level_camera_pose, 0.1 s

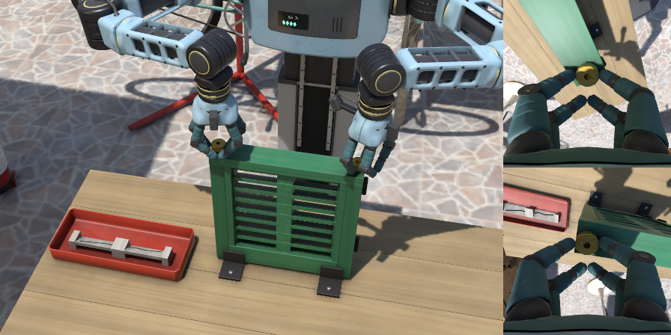R -79 885 971, 0 100 0, 100 0 -2, 29, tips 18 -23 131, 19 22 132, -19 8 127, -19 -8 127. L 203 886 918, 0 100 0, 65 0 76, 29, tips 19 22 131, 19 -22 131, -19 -8 127, -19 8 127. Base. Camera 1987, -1 69 72, 100 2 0
R480721493500600500600500498029t500500500i500500500m500500500r500500500 L551721480500600500565500576029t500500500i500500500m500500500r500500500 B500500500

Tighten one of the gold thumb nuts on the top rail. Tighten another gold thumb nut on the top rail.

R483722493500600500584500554035t500496500i500504500m500513503r500487503 L552722482500600500512500599037t500504500i500497500m500487503r500513503
